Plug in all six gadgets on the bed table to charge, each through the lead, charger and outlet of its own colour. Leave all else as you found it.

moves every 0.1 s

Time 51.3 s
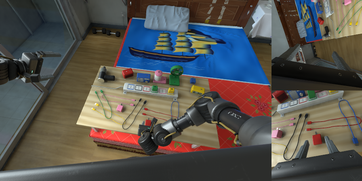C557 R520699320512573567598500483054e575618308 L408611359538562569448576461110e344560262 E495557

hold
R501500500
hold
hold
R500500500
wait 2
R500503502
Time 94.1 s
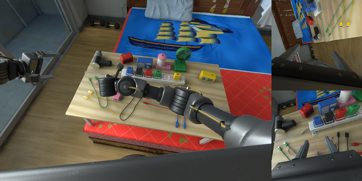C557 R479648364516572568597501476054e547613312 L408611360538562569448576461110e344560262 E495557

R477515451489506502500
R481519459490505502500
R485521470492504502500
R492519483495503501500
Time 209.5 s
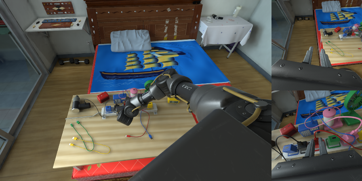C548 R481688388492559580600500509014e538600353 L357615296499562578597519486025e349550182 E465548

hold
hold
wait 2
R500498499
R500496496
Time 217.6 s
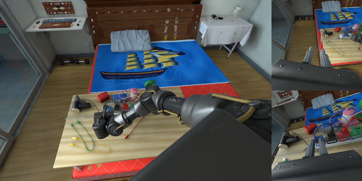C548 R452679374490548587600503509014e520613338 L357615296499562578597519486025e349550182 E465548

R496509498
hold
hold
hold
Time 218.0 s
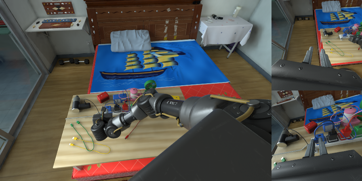C548 R450682373491547588600500510014e517614336 L357615296499562578597519486025e349550182 E465548

hold
R501501505
R501502511
R502503518
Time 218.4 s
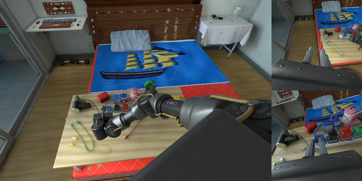C548 R450683375491547588600500510014e518614336 L357615296499562579597519486025e349550182 E465548

R503503522
R503503522
R503503518
R502504511
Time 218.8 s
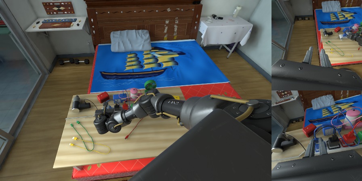C548 R451684382491547588600500510014e519615336 L357615296499562578597519486025e349550182 E465548

R501504507
R500504503
R500505501
R500507499
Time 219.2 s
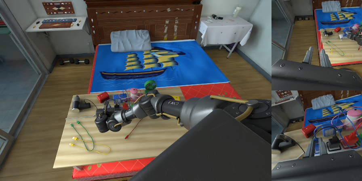C548 R451686385491547588600500510014e519615336 L357615296499562578597519486025e349550182 E465548

R500507500
R500505499
R500504499
hold
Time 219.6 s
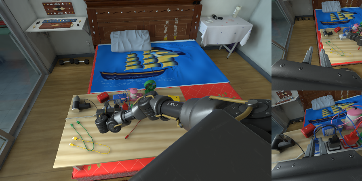C548 R451687386491546589600500510014e518616335 L357615296499562579597519486025e349550183 E465548

hold
R500506499
R500508499
R500510500
R500510500
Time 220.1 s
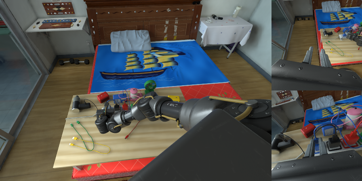C548 R451688386491545589600500510014e517617334 L357615296499562579597519486025e348550183 E465548

hold
hold
hold
R500503500
R500501500
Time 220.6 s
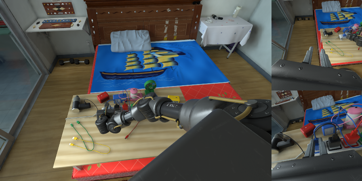C548 R451689386492545589600500510014e517617334 L357615296499562579597519486025e349550183 E465548

R500500500
R500500500499500500510
hold
hold
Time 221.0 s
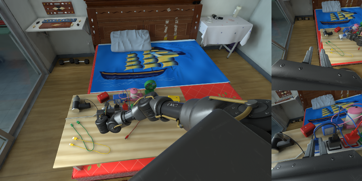C548 R452688385491546588600500510017e518617334 L357615296499562579597519486025e349550182 E465548

hold
R500500500
R500498497
R501495493
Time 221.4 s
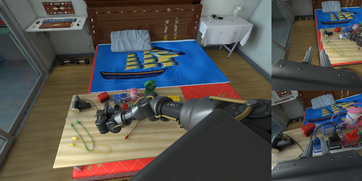C548 R451688384491547588600500510024e518617334 L357615296499562578597519486025e349550182 E465548

R501490489
R502486485
R502482482
R502480482
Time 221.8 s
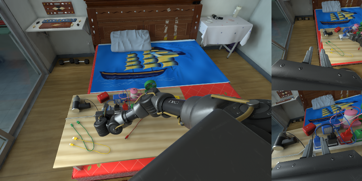C548 R452682378491547588599500510024e520614337 L357615296499562579597519486025e349550182 E465548

R502482487
R501487490
R501494495
hold
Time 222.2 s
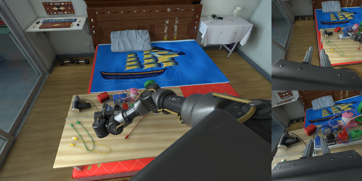C548 R452678375491547588600500510024e520611340 L357615296499562579597519486025e349550182 E465548

hold
hold
R500491500
R500483500
R500480501
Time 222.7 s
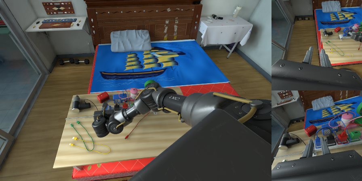C548 R452676375491547588600500510024e521609342 L357615296499562578597519486025e349550182 E465548

R500484500
R500490500
R500496500
hold
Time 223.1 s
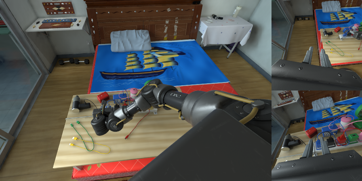C548 R452670375491547588600500510024e522607344 L357615296499562578597519486025e349550182 E465548

hold
B500500504
B500500514
B500500528
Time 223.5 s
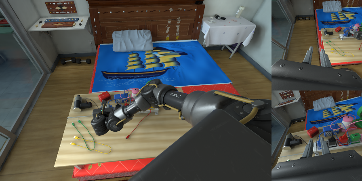C548 R452670375491547588600500510024e523607343 L357615295499562578597519486025e348550183 E465548

R499499499 L499500498 B500500543
R498499498 B500500556
L499500497 B500500566
B500500574
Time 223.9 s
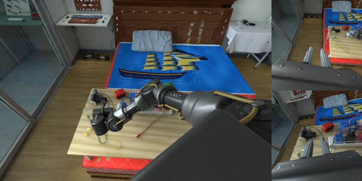C548 R452670375491547588600500510024e522607344 L357615295499562578597519486025e349550182 E465548

R500500499 L500499498 B500500578
B500500577
R500500500 B500500575
B500500568
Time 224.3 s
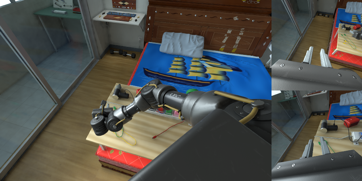C548 R452670375491547588600500510024e525607344 L357615295499562579597519486025e348550186 E465548

L501500501 B500500560
B500500548
R502500501 B500500535
L502500502 B500500519
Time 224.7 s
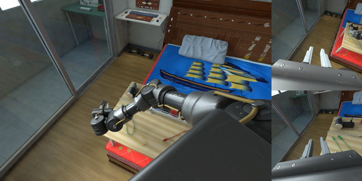C548 R452670375492547588600500510024e523607344 L357615295499562579597519486025e349550183 E465548

R502500501
R502500501 L502500503
hold
hold
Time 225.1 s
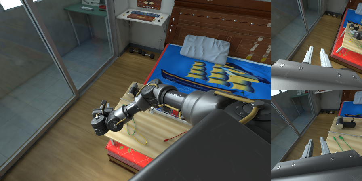C548 R452670375491547588600500510024e522607344 L357615295499562578597519486025e349550182 E465548

hold
hold
R506495498498500503500
R514490496495500507500
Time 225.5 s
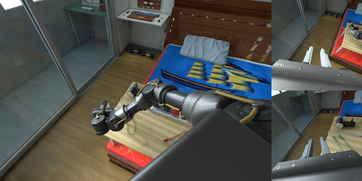C548 R454669374490548587599502510024e523607345 L357615296499562579597519486025e349550182 E465548

R530487492490501515500
R542487487485502522500
R553491483480503526500
R556495481478504527500
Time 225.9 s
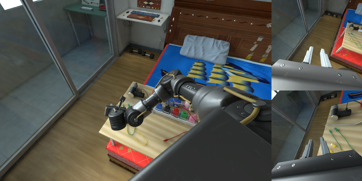C548 R467665370479559578596528505024e543601353 L357615295499562579597519486025e349550182 E465548

R555500480477505525500
R550501482478505523500e600514473
R549502484477506521500e597504468
R551502483476506521500e585482476
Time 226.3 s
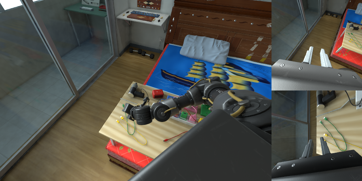C548 R490665361461571558579558482024e580604345 L357615296499562579597519486025e349550182 E465548

R554505481473507519500
R557508478470508518500
R559510478468509517500
R558512477467509516500
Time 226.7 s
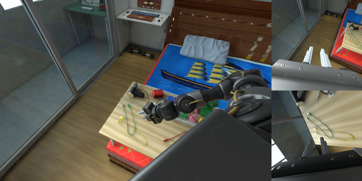C548 R512668353447578534560563450024e606589339 L357615295499562579597519486025e349550182 E465548

R559514477466509514500
R559517477465509512500
R557520477466509509500
R556524478466509506500
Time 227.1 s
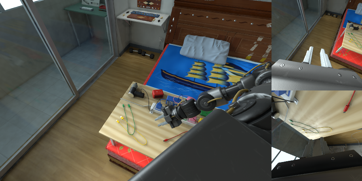C548 R534674344437577505543540419024e619574333 L357615296499562579597519486025e349550182 E465548

R552530478467508504500
R547536480469507503500
R538541482474506502500
R525540487482504500500
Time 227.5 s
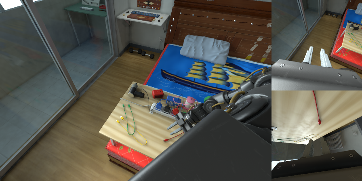C548 R551689336433572482533507406024e619578331 L357615295499562578597519486025e349550182 E465548

R512534491489502500500
R504525495
R501515497498500499500
R501507499
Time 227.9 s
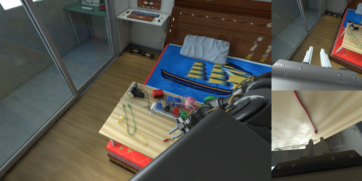C548 R553698334433571477532500405024e616587331 L357615295499562578597519486025e349550182 E465548

hold
hold
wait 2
R497503499
R495506498
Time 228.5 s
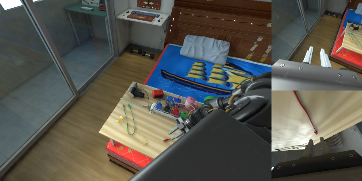C548 R553698334433571477532500405024e615587331 L357615296499562578597519486025e349550182 E465548

R493511497
R492513497500501500500
R492514496
R493512497
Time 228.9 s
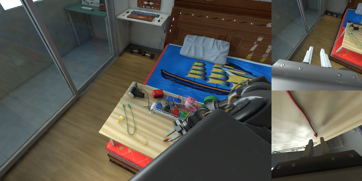C548 R550702333433571477532500405024e613592330 L357615295499562578597519486025e349550182 E465548

R495511498
R497509499
R498506499
R499504500
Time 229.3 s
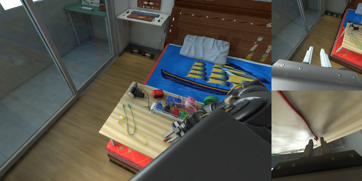C548 R548707332433571478532500405024e611596330 L357615296499562578597519486025e349550182 E465548

Re497500503
hold
hold
R500500499500500500485
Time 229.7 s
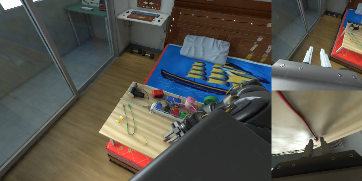C548 R548707332433571478532500405024e610596331 L357615296499562578597519486025e349550182 E465548

hold
hold
hold
hold
R500501500
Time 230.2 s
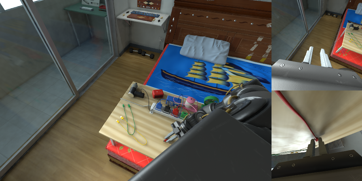C548 R548707332433571478532500405013e610596330 L357615295499562578597519486025e349550182 E465548

R500502500500500500497
R500502500500500500497
R500502500500500500505
hold
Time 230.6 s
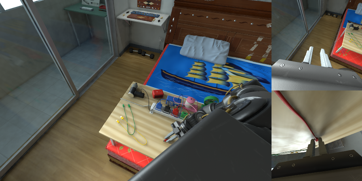C548 R548707332433571478532500405013e610596331 L357615296499562579597519486025e349550182 E465548

R501502500500500500490
hold
hold
hold
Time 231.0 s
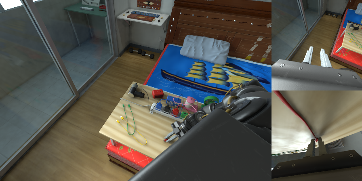C548 R548707332433570478531500405012e610596331 L357615296499562579597519486025e349550182 E465548

R501495500
R501487501501500499500
R501473502502500499500
R501461503503499499500
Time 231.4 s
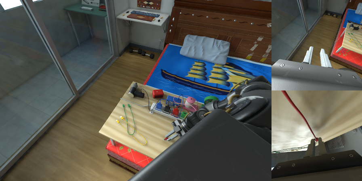C548 R549701333434572479531501405012e612592331 L357615295499562578597519486025e349550182 E465548

R503450508505498498500
R504444514508498497500
R507443521512497496500
R509445526516496494500
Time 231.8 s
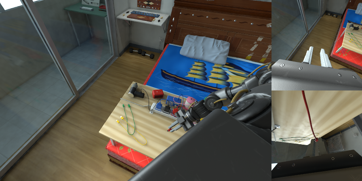C548 R551679339438577487535512407012e621573332 L357615296499562579597519486025e349550182 E465548

R511450534520494491500
R511455541524492488500
R510462549526491485500 L500500500
R508468555528490482500
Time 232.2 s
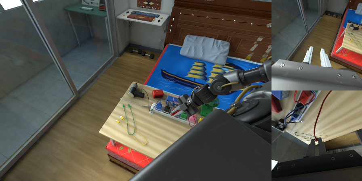C548 R555662356453588508549533419012e625556329 L357615296499562579597519486025e349550183 E465548

R505478559528489479500
R500485560527488477500
R494493562525488475500
R490499563524489473500
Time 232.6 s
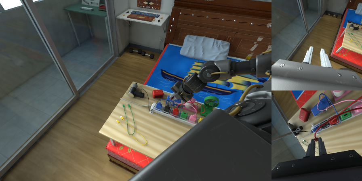C548 R556656377475591532569540440012e622560333 L357615296499562579597519486025e349550183 E465548

R485508561522489472500e459546532
R481515559520490471500
R479523556517491472500
R480530550515492474500
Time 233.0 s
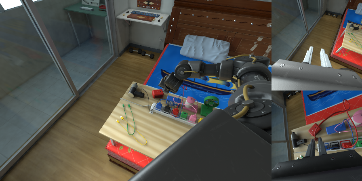C548 R549662403506583556590520462012e605577345 L357615296499562578597519486025e349550182 E465548

R483539543512494478500
R487545536509496481500
R492545525506497487500
R495540516504498493500
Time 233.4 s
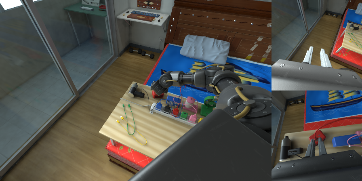C548 R545678416520573565595502468012e586591350 L357615295499562578597519486025e349550182 E465548

R498531509502499497500
R499521505
R500511501
R499505499500499500500
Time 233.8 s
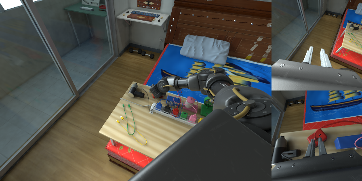C548 R544685418521572566595500469012e581596350 L357615296499562578597519486025e349550182 E465548

R500502499
hold
R500500500
hold
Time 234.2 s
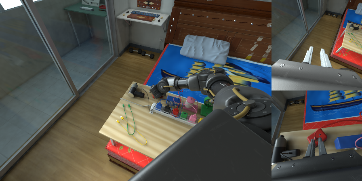C548 R544686418521572566595500470012e581596350 L357615296499562578597519486025e349550182 E465548

hold
hold
hold
hold
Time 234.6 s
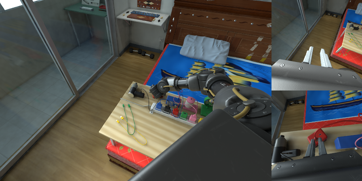C548 R544686418521572566595500470012e581596350 L357615296499562578597519486025e349550182 E465548

hold
R503502503500498500500
R506504507500495500500
R511506511500492500500
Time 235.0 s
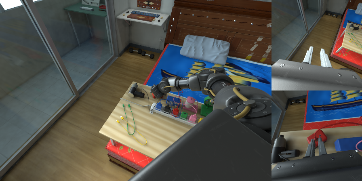C548 R546687420518572567596500473012e581596350 L357615296499562578597519486025e349550182 E465548

R513507513500490500500
R512507513500490500500
R509507510500492500500
R505506506500495500500
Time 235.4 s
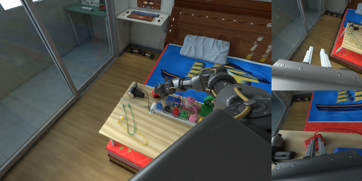C548 R549689424511572568599500484012e583594350 L357615296499562578597519486025e349550182 E465548

R503506503500497500500
R500505501
R500506500
R500506499
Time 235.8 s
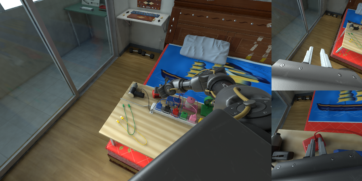C548 R550692425509572569599500487012e583596350 L357615296499562579597519486025e349550182 E465548

R501506499
hold
R501505499
hold
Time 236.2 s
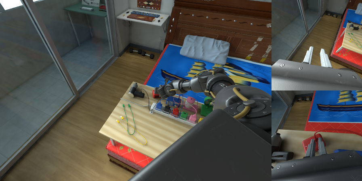C548 R550692426509571570599500487012e582596350 L357615296499562579597519486025e349550183 E465548

hold
R500508499
R500510500
hold
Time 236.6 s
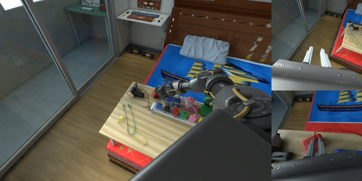C548 R550693426509571570599500487011e582597351 L357615296499562579597519486025e349550183 E465548

R500510499
hold
hold
hold
R500507499
